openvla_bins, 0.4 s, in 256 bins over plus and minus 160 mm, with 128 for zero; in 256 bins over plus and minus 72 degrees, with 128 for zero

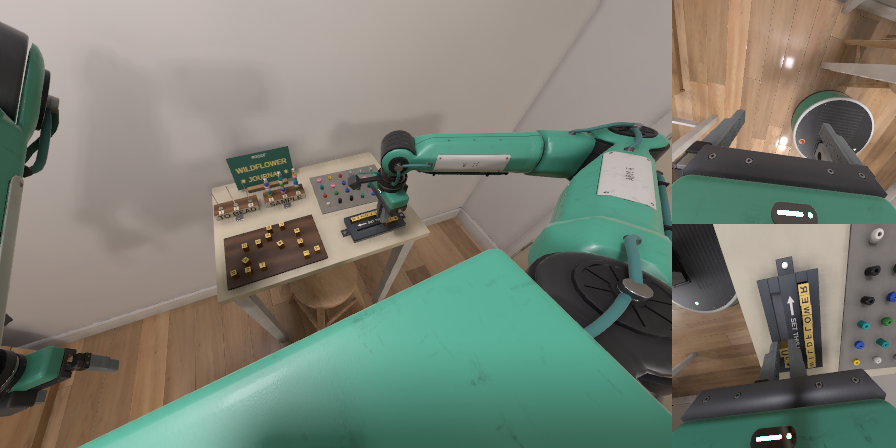R 132 -24 638, 1 60 80, -34 -75 57, 13. L -503 303 433, 0 60 80, 91 -33 25, 110. Base. Head -24 53. Camera 561, 0 -60 -80

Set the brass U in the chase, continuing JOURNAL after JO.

128 129 129 129 128 128 0 128 128 128 128 128 128 255 128 128 128 128 128
